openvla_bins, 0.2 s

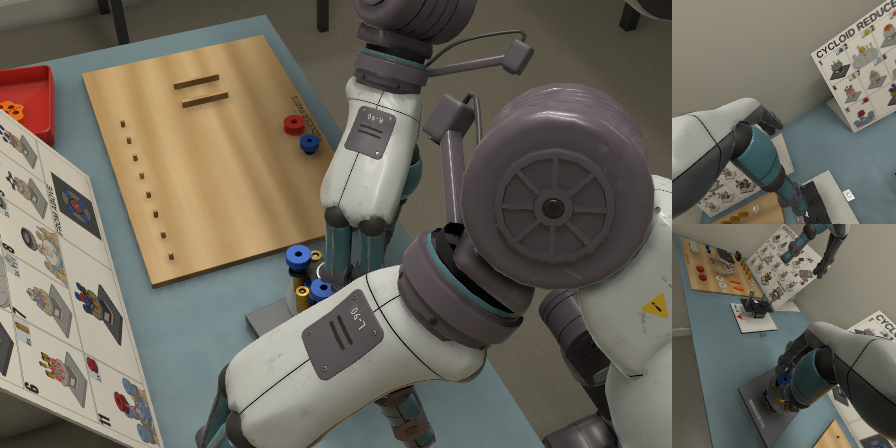R 33 37 813, 0 70 72, -45 64 -62, 13, tips 15 41 152, 34 72 153, 10 77 155. L -15 152 539, -1 70 71, 93 -26 27, 119, tips 22 14 152, 30 -130 154, 6 -130 154. Camera 1538, 1 -70 -72

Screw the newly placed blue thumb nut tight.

128 128 128 127 166 166 0 129 128 128 128 128 128 128 128 128 128 128 128 128 128 128 255 128 128 128 128 128 128 128 128 128
